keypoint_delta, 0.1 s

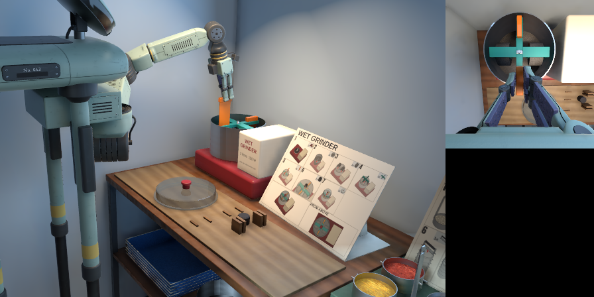R 29 387 1758, 21 96 15, 57 0 -82, 13. Base. Camera 1479, 1 33 95, 100 -4 0

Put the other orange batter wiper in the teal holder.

R500509500507500490493500510 B500500500
